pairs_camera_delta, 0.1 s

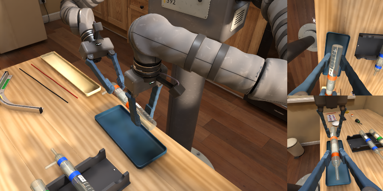R -84 -28 762, 46 85 -23, -78 28 -55, 24. L -4 58 693, -7 74 67, -80 37 -48, 25. Camera 605, 1 -78 -62

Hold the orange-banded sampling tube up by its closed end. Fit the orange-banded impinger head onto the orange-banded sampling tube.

R: position x=+11 y=+10 z=-11 rotation rx=-0.1 ry=+0.0 rz=+0.1 grip=-24 | L: position x=+0 y=+0 z=+0 rotation rx=+0.1 ry=+0.0 rz=+0.0 grip=-24
